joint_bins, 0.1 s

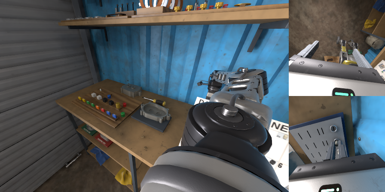R joints 89 108 -117 38 -67 74 -72, 34 -782 76, 0 0 -100, -2 -100 0, 11. L joints -9 127 29 113 130 -90 35, 340 300 354, 0 0 -100, 0 -100 0, 110. Torso joints 463. Base. Head -58 32. Camera 87 -76 508, 45 -72 -53, -85 -53 0

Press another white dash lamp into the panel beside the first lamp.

132 126 121 125 131 127 127 0 128 128 128 128 128 128 128 255 128 128 128 128 128 128
